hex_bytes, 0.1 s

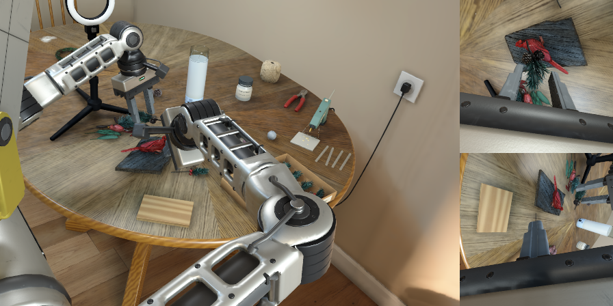R -48 522 723, -26 76 59, -39 -64 66, 0. L -139 582 955, 21 98 1, -59 14 -79, 42. Camera 700, 9 57 81, 99 -15 0

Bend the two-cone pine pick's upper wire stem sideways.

7FB84293B6DB7F4832FF789E8F781C7D787A862B5B
